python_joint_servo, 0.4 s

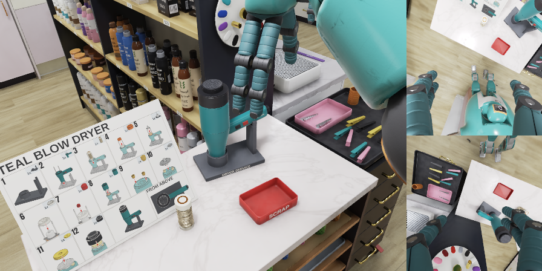R joints 121 64 -77 62 -72 115 118, 510 -303 459, 2 1 -100, 0 100 1, 99, tips 0 -59 145, 12 58 147, -12 58 147. L joints 134 52 -81 65 -59 115 -42, 459 145 511, 0 0 -100, 0 -100 0, 126, tips 0 75 145, 12 -74 147, -12 -74 147. Torso joints 478. Base. Camera 306 540 735, 45 -66 -60, -85 -52 -8
right.servo_j([2.118, 1.124, -1.339, 1.080, -1.264, 2.012, 2.063])
right.gripper.move(0.099)
right.move_thumb(0.000, -0.059, 0.145)
right.move_index(0.012, 0.058, 0.147)
right.move_middle(-0.012, 0.058, 0.147)
left.servo_j([2.339, 0.904, -1.422, 1.130, -1.022, 2.007, -0.725])
left.gripper.move(0.126)
left.move_thumb(0.000, 0.075, 0.145)
left.move_index(0.012, -0.074, 0.147)
left.move_middle(-0.012, -0.074, 0.147)
torso.move(0.478)
base.move(0.000, 0.000, 0.000)

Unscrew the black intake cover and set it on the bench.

right.servo_j([2.119, 1.125, -1.339, 1.081, -1.264, 2.014, 2.063])
right.move_thumb(0.000, -0.059, 0.146)
left.servo_j([2.341, 0.904, -1.421, 1.130, -1.020, 2.007, -0.724])
base.move(0.078, 0.061, 0.043)
